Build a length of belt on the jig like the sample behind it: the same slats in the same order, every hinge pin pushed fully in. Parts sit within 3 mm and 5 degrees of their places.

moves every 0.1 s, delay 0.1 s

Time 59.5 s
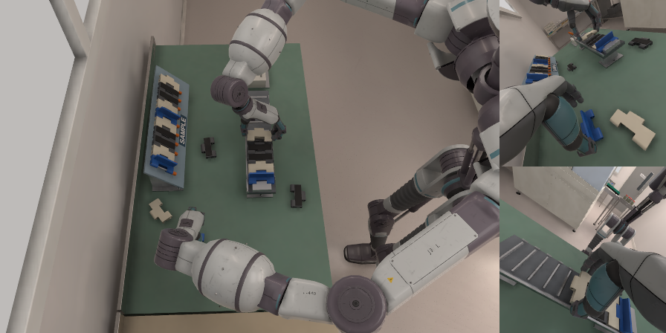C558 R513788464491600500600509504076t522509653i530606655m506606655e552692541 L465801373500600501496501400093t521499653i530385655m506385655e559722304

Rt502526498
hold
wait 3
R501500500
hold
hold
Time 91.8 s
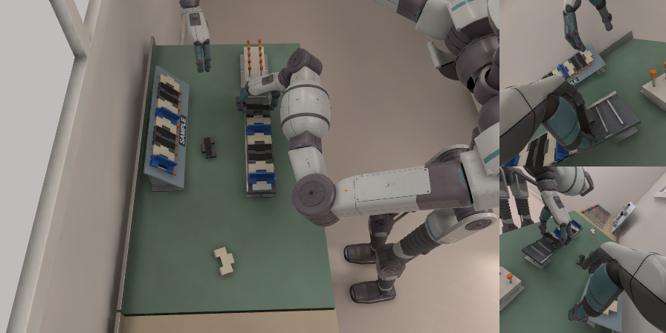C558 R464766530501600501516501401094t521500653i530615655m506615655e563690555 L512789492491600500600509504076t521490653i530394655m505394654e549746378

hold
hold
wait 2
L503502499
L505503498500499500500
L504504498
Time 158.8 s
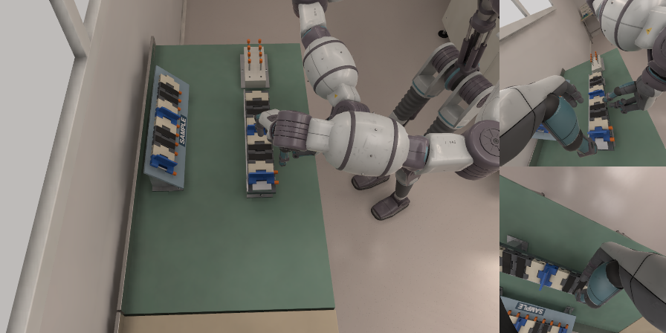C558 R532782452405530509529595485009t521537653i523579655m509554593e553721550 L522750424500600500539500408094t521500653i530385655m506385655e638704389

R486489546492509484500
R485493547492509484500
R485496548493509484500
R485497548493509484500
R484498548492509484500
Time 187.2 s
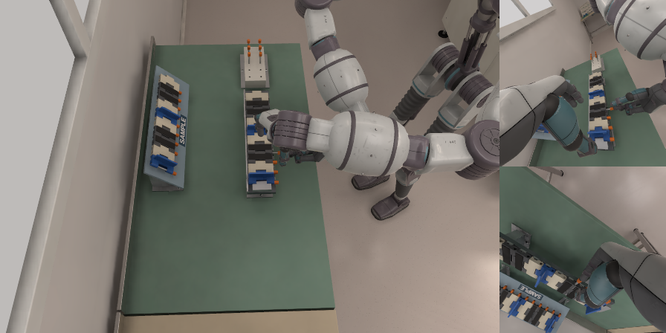C558 R536792449400504497504600500009t522538653i523579655m509555589e555712538 L522750424500600500539500408094t521500653i530385655m506385655e638704389

R487501500
R489502500m500500503
R493502500
R496501500
hold
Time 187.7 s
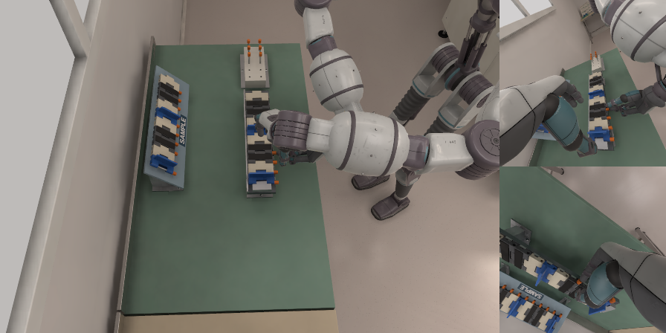C558 R532793449400505497505600500008t522538653i523578654m509554592e554712539 L522750424500600500539500408094t521500653i530385655m506385655e638704389

hold
hold
R499500500i500502501
R502499501
R505498504499501499500
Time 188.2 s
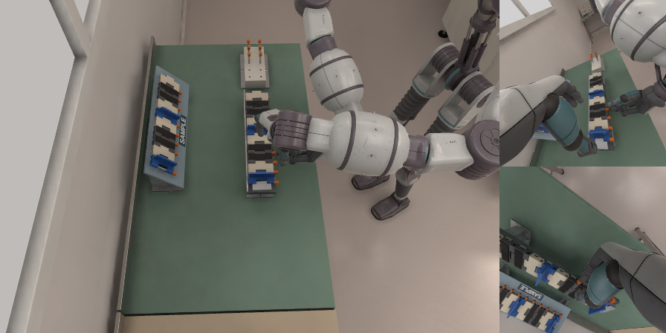C558 R532792449400505497505600500008t522538653i523578655m509554593e554712539 L522750424500600500539500408094t521500653i530385655m506385655e638704389

R508496508498502497500e496495507
R507491515497503494500i500499499
R503487523495505491500
R496486532494507488500
R491487538493508486500
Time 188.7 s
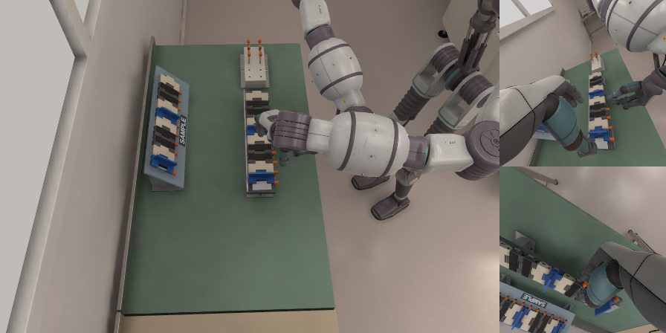C558 R535789457401515502515599494008t522538653i524578654m509554593e551710546 L522750424500600501539500408094t521500653i530385655m506385655e638704389

R487489541492509485500
R486492542492509484500e490493559
R486494543492509484500e493493559
R485494543492508484500
R485494543493508484500
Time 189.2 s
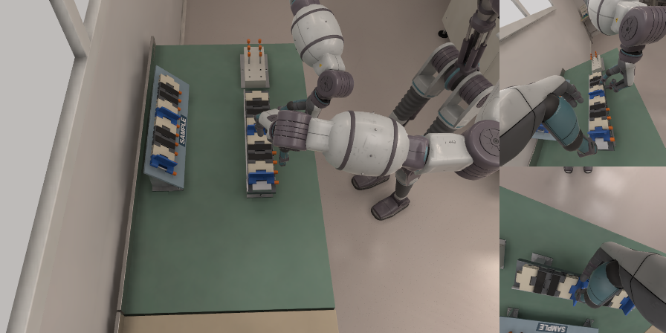C558 R529785478410542512539589477008t522538653i524578654m509555593e545706574 L522750424500600500539500408094t521500653i530385655m506385655e638704389

R485494544493509484500
R485495544492509484500
R485496544492509484500
R485496544492509484500e511496553
R485495544492509485500
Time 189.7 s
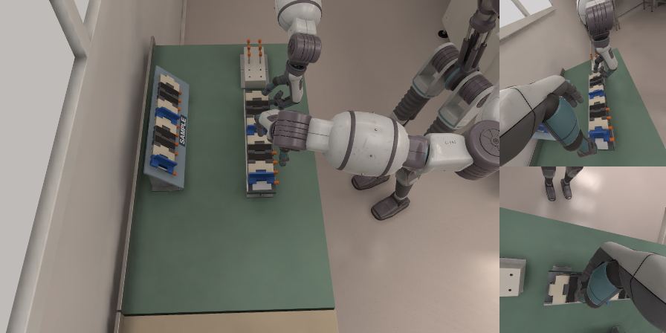C558 R522784501428568517557571459008t522538653i524578654m509555593e547706605 L522750424500600500539500408094t521500653i530385655m506385655e639704389

R484494543492509485500
R485497544493508484500
R484496544493508484500
R484496544492509484500
R484496544492509485500e517498535
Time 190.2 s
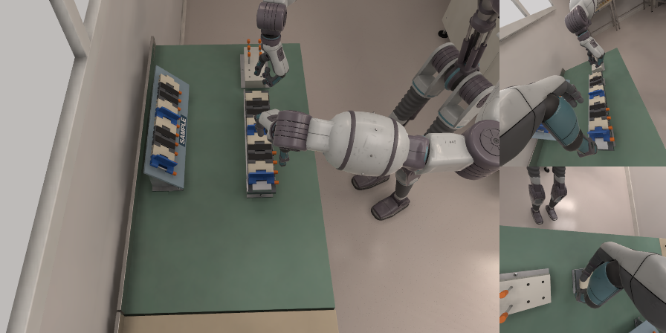C558 R515782523453587516566547441008t522538653i524578654m509555593e554705629 L522750424500600500539500408094t521500653i530385655m506385655e639704389

R485497545492508485500e516498531
R484496544493508485500e515500527
R485498545493509484500e514503523
R484498543493509485500e513503520
R485498542493508486500e511503516
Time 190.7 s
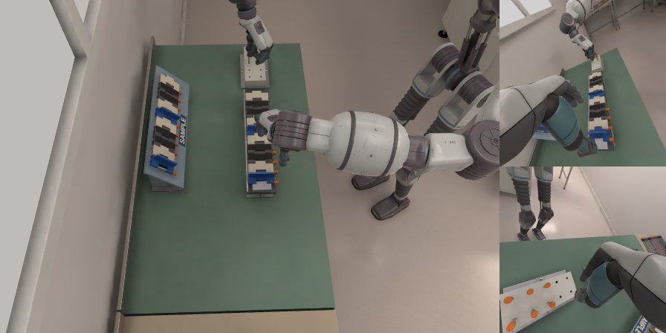C558 R509781546481598508565519426008t522538653i524578654m509555593e563705645 L522750424500600500539500408094t521500653i530385655m506385655e639705389

R488500535494506488500e508503511
R491503528496505490500
R494504517498503494500
R497503508499502497500
hold
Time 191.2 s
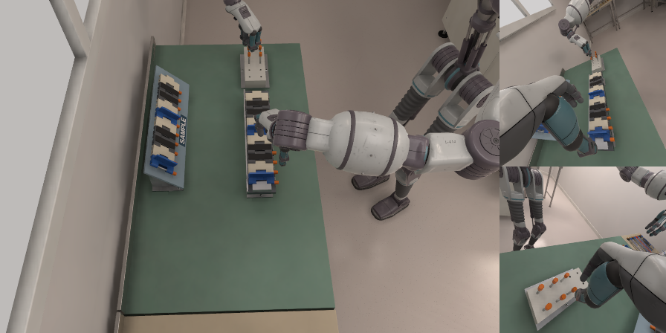C558 R504781560498600500560501420008t522538653i524578654m509555593e567707651 L522750424500600500539500408094t521500653i530385655m506385655e638704389

R500501501
R500500500500500500500
hold
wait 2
R500503500
R501507500
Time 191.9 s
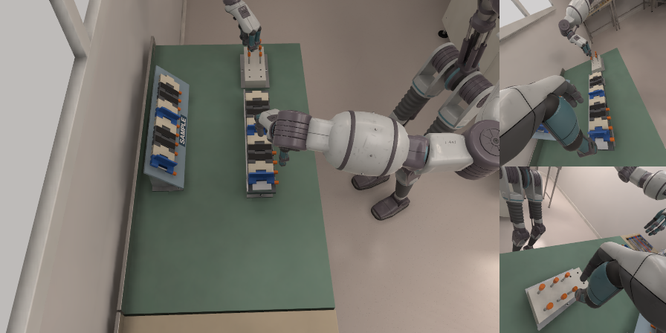C558 R504782561499600500559500420008t522538653i524578654m509555593e567707651 L522750424500600500539500408094t521500653i530385655m506385655e638704389

R501514499500499499500
R501518499
R500519499
R500516500t500501500
R500510499t500504500i500497500
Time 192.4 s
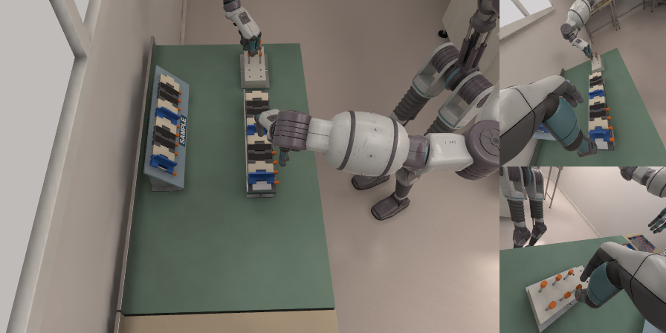C558 R504789560500600500560500420008t522538653i524578654m509555593e566710649 L522750424500600500539500408094t521500653i530385655m506385655e638704389

R500506500500500500500
Rt500504500
Rt499503500i500497500
Rt499503500i500497500
Rt500503500
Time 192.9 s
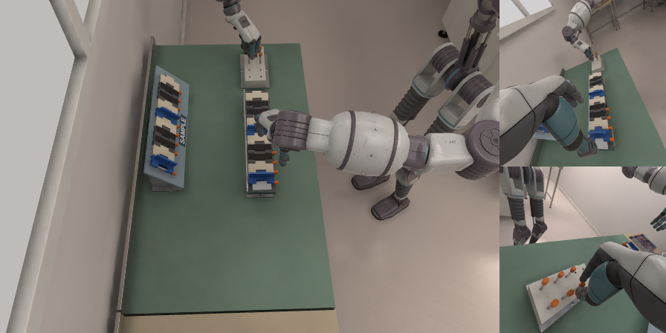C558 R504792560500600500560500420002t522542653i524575654m509555593e566712648 L522750424500600500539500408094t521500653i530385655m506385655e638704389

Rt500504500i500496500
Rt500502499i500498499
Rt501507498i501492498m500500497
Rt502513495i502487495m500499496
Rt502514495
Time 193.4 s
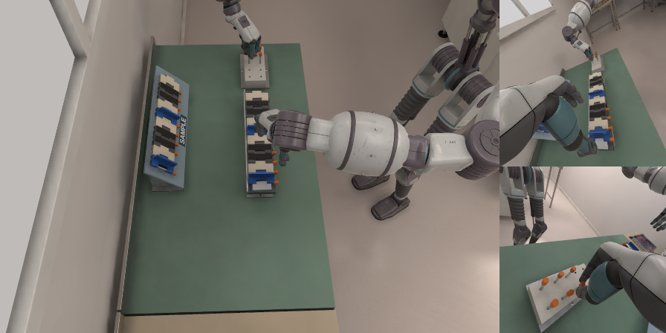C558 R504792560500600500560500420000t521544653i524573654m509555592e566711648 L522750424500600500539500408094t521500653i530385655m506385655e638704389

R500496500t502514496i502487496m500500496
R500490500i502487496m500500496e499493501
R500481500m500500496
R500472499m500500496
R502466497502499500500
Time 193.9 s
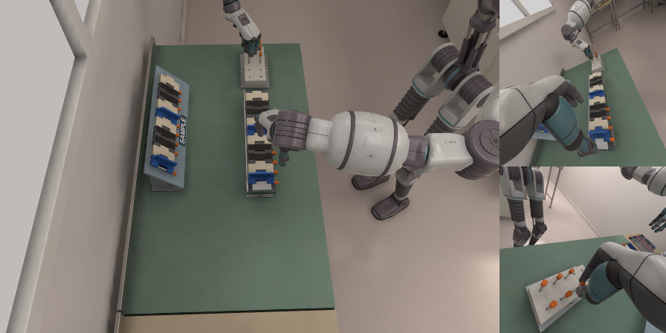C558 R504788560500600500560500420000t521545653i524572654m509554586e566709649 L522750424500600500539500408094t521500653i530385655m506385655e638704389

R504464493503498501500m500500496
R509468483505496504500
R514476474508493507500m500501497e492486492
R519485465510491509500e488487484
R522492460511490511500e485490479
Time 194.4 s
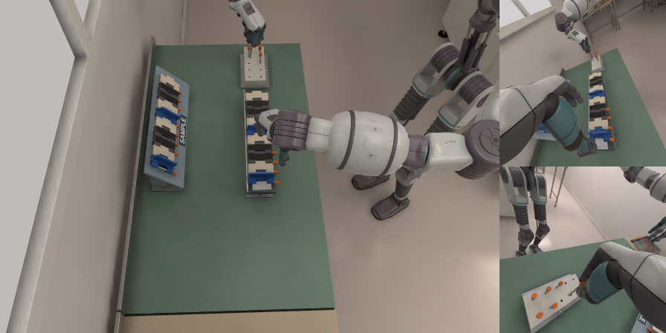C558 R508772555494600507564509424000t521546653i524572655m509554580e564703648 L522750424500600500539500408094t521500653i530385655m506385655e638704389

R524496457512490512500e483492474
R525500457512490512500e482495469
R525500457511489512500e482495466
R525500457511489513500e482494463
R526503458510490513500e482495460
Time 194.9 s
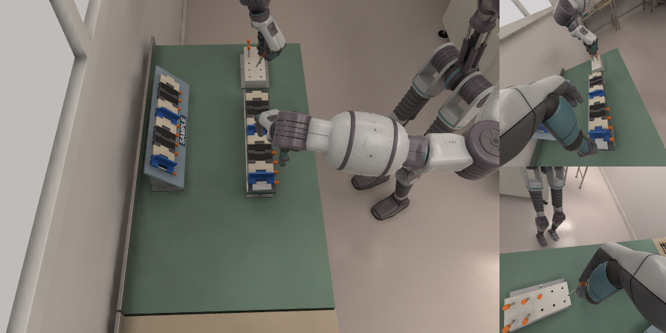C558 R519769534470593523572538441000t521546653i524572655m509555580e556699634 L522750424500600500539500408094t521500653i530385655m506385655e638704389

R525501457509490514500e483495458
R525500458509489514500e484494455
R526503459509489514500e485496451
R526504460508490514500e487497450
R525506460507490515500e489498448
